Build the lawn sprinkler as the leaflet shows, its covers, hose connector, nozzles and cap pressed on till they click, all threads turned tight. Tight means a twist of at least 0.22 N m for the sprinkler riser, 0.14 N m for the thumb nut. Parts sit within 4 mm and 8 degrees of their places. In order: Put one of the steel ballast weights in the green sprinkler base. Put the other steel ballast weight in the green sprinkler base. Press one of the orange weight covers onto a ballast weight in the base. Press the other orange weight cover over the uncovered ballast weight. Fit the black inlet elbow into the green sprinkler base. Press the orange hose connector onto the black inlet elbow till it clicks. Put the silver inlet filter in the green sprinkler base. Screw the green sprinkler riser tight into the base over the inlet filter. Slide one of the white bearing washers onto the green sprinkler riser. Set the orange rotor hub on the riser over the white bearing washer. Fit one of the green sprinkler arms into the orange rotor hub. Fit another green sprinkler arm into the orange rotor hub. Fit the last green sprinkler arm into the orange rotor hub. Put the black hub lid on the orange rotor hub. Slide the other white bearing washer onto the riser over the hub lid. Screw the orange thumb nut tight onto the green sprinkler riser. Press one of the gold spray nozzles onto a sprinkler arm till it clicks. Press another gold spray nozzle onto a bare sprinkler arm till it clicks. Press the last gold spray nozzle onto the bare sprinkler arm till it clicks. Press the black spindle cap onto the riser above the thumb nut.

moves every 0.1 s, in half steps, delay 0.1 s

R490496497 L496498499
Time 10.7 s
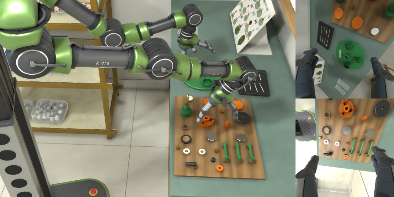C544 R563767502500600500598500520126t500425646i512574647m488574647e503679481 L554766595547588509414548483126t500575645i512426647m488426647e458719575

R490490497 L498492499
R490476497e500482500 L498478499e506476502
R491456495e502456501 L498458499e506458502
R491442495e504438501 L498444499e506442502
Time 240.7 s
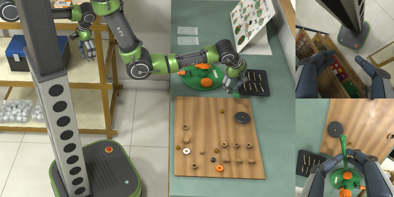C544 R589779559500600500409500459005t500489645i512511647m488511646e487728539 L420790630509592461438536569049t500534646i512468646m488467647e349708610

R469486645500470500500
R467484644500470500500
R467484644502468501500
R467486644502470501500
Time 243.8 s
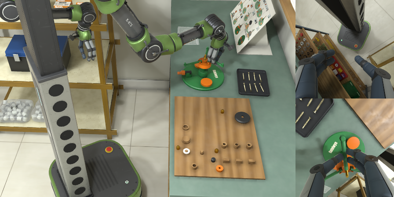C544 R578784612494600496430493429005t500489645i512511647m488511646e495722557 L420790630509592461438536569049t500534646i512468646m488467647e349708610

R497512497
R497512497
R498512499
R500512500
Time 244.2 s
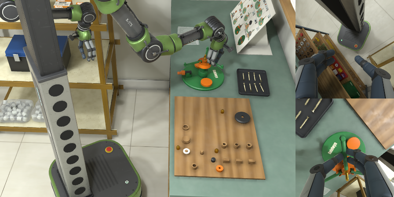C544 R578786612494600496430493429005t500489645i512511647m488511646e495722557 L420790630509592461438536569049t500534646i512468646m488467647e349708610

hold
R498504499
hold
hold
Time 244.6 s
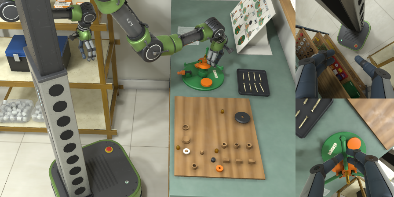C544 R578788612494600496430493429005t500489645i512511647m488511646e496722557 L420790630509592461438536569049t500534646i512468646m488467647e349708610

hold
R498504499
R498508499
R498510499
R498510499
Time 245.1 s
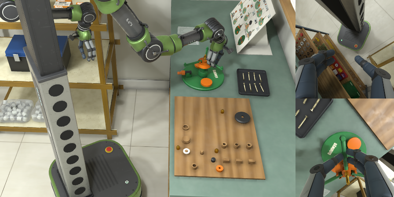C544 R578789612494600496430493429005t500489645i512511647m488511646e496722557 L420790630509592461438536569049t500534646i512468646m488467647e349708610

hold
Rt500512495i500489495m500490495
Rt500504499i500496499m500496499
Rt500499500i500501500m500501500
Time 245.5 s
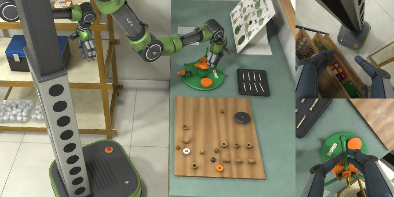C544 R578790612494600496430493429005t500489645i512511647m488511646e496722557 L420790630509592461438536569049t500534646i512468646m488467647e349708610

Rt500498500i500502500m500502500
Rt500497500i500503500m500503500
Ri500503500m500503500
Rm500502500
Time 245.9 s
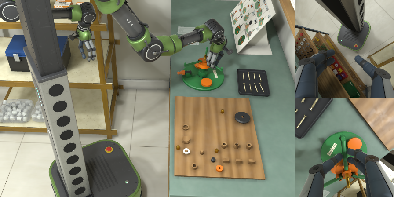C544 R578790612494600496430493429010t500486645i512513647m488514646e496722557 L420790630509592461438536569049t500534646i512468646m488467647e349708610

Rt500499500
Rt500499500
Rt500499500
Rt500499500i500500499
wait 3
R498488499t500492500i500509500m500508500
R499474498t500483500i500517500m500517500
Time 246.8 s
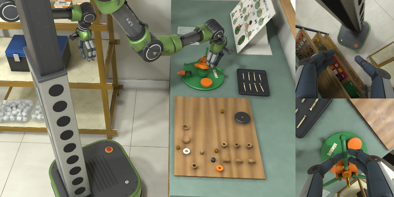C544 R578790612494600496430493429015t500483646i512516646m488516646e496722557 L420790630509592461438536569049t500534646i512468646m488467647e349708610

R499452496t500476500i500524500m500524500
R502436486500502500500t500475500i500525500m500525500
R514434456500508500500
R525446422501514498500
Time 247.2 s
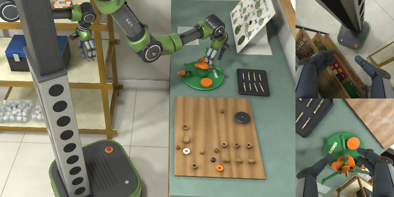C544 R578782611494600497429493429068t500457646i512541647m488541647e495722556 L420790630509592461438536569049t500534646i512468646m488467647e349708610

R537474394501520498500
R543498379501522496500
R545516371501524496500
R546524369501524496500
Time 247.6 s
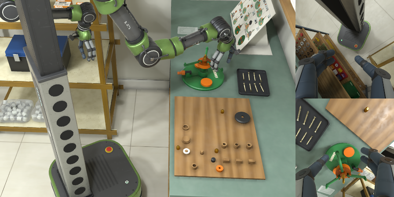C544 R584778595495600498422495437079t500451646i512547646m488547647e495724551 L420790630509592461438536569049t500534646i512468646m488467647e349708610

R547526372501524496500
R547526372501524496500
R545526371499524496500
R544526373500524494500
